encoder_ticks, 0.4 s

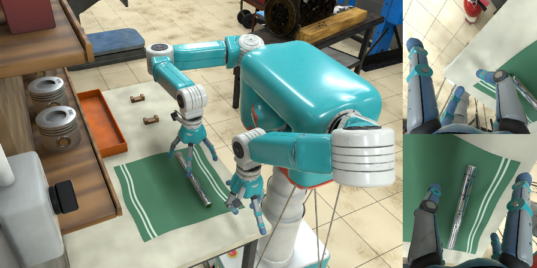R joints 89 32 -70 111 90 -93 -56, 362 -39 61, 0 -1 -100, -89 46 0, 126, tips 0 -72 124, 93 0 112, 0 72 123, -91 0 113. L joints 123 69 -116 140 -77 59 85, 311 218 72, -1 0 -100, 100 4 -1, 35, tips 0 24 123, 94 0 111, 0 -24 123, -92 0 112. Torso joints 331. Base. Camera 666 783 814, -30 -74 -60, -93 37 1
3064,2413,1256,3315,3076,991,1411,126,0,-72,124,93,0,112,0,72,123,-91,0,113,3452,2835,732,3636,1170,2715,3010,35,0,24,123,94,0,111,0,-24,123,-92,0,112,331,0,0,2048

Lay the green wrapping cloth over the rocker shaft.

3056,2431,1257,3341,3075,992,1378,110,0,-60,124,96,0,109,0,60,123,-96,0,109,3449,2801,745,3629,1172,2707,3037,35,0,24,123,97,0,108,0,-24,123,-96,0,108,331,0,0,2048
